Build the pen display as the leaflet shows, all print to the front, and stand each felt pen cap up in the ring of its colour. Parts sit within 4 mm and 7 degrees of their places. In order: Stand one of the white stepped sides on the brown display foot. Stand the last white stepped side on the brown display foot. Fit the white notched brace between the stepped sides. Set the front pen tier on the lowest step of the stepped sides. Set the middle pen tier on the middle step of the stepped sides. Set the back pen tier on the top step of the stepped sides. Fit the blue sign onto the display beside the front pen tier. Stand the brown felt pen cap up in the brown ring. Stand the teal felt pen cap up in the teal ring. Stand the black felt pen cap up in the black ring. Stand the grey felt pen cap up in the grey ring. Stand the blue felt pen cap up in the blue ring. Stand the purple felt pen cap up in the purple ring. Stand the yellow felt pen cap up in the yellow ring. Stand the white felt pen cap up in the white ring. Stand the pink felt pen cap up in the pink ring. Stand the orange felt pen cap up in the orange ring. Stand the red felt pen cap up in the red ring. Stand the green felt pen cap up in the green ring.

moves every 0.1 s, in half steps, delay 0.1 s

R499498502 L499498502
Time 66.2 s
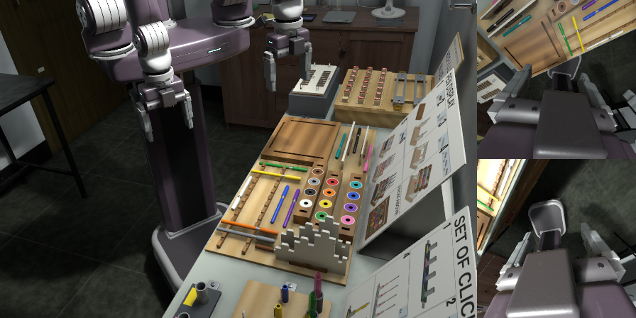C534 R446621459500600500415500448094e434496474 L523605485500600500415500448094e504490521

R484490498 L491496486
R460480493 L477494461498500499500
R435468487 L461490434497500498500
R420460484 L451488417494500498500
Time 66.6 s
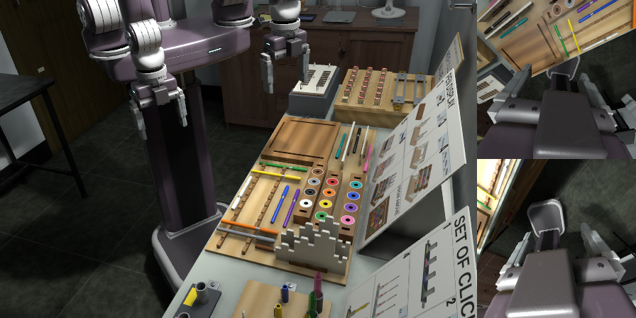C534 R441618458500600501415500448094e431494474 L520604479501600500415500448094e503491519

R413454481 L447488409
R410454481 L449488408496502499500
R410454481 L449488408494502498500
R410454481 L449488408494500498500
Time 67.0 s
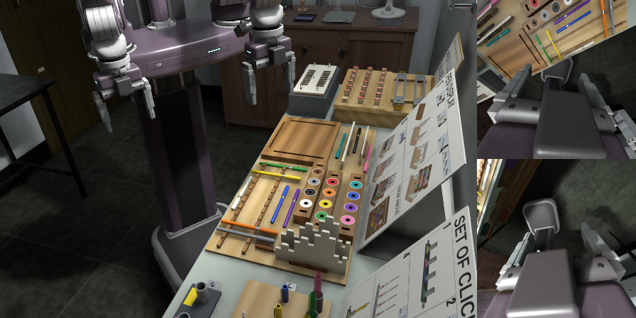C534 R423609454501600501415501448094e417487478 L509602460502600497415501448094e498495511

R411454482 L449486408494500498500
R413454483 L450488409
R422458485 L455490420496502499500
R435466487 L464490434493500500500
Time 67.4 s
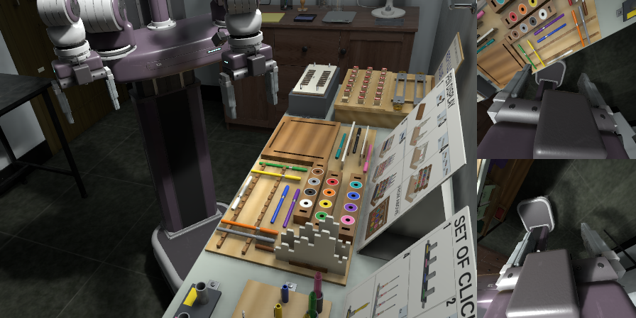C534 R405600450501600501415501448094e406483485 L499600440504600495415501448094e492501501

R458476494 L478492456
R481488499 L490496483497500500500
hold
hold
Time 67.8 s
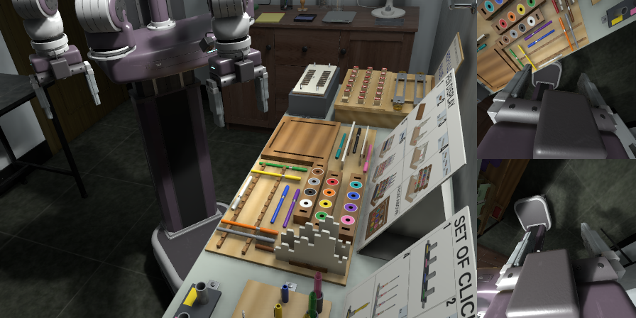C534 R398596448501600501415501448094e403481488 L495599432504600493415500448094e489506496

hold
hold
R500496503 L502498504
R501496506
L502496504
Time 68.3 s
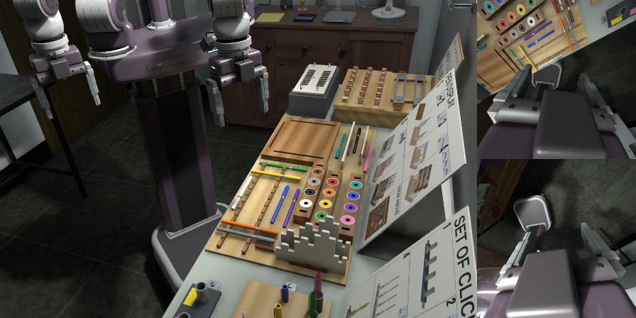C534 R398596448500600501415500448094e403481488 L495599432504600493415500448094e489506496

hold
hold
hold
B501498503
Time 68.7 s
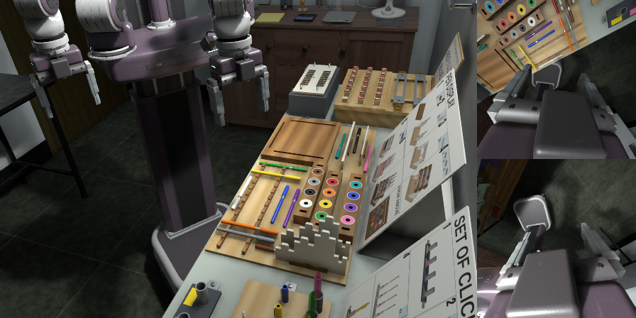C534 R398596448500600501415500448094e403481488 L495599433504600493415500448094e489506496

B504491510
B508482519
L498500499 B513472529
B517464538
